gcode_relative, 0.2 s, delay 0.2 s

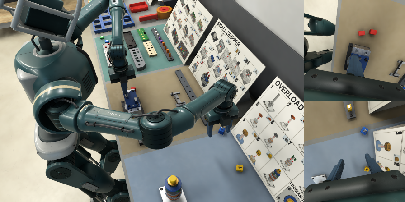R 567 -282 108, 0 -1 -100, 100 0 0, 63. L 271 88 95, 0 0 -100, 100 2 0, 0. Base. Camera 201 -889 938, 14 71 -69, 96 -26 -7

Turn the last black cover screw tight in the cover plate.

T2 G91 G1 X-0.1 Y0.1 Z0.0 A-0.4 B-0.2 C23.7 S0.0
